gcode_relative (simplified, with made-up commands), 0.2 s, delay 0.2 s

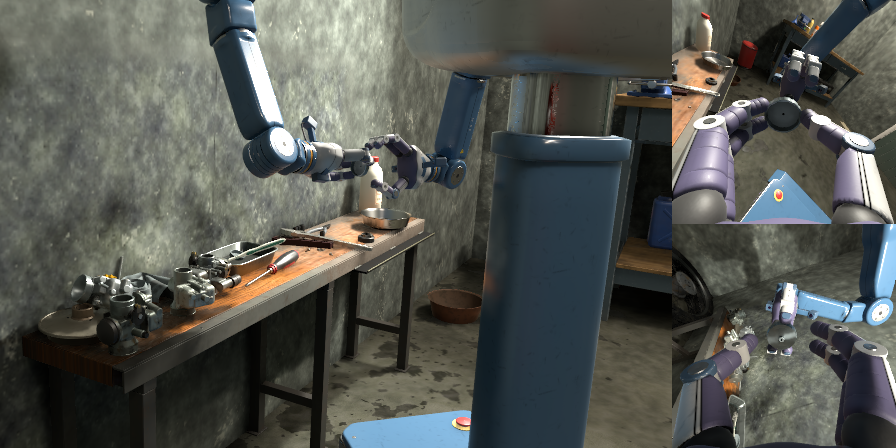R 384 70 269, -45 88 12, 26 0 97, 58, tips 0 -38 145, 12 37 147, -12 37 147. L 371 116 270, 50 -85 -16, -74 -52 43, 33, tips 0 26 145, 12 -24 146, -12 -25 146. Camera -862 554 460, 93 -30 -23, -30 -95 5

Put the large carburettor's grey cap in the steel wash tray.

T1 G91 G1 X3.5 Y-7.0 Z-0.7 A0.0 B0.0 C0.0 S58.1
T2 G91 G1 X23.8 Y18.9 Z-26.4 A11.8 B3.0 C5.5 S18.0
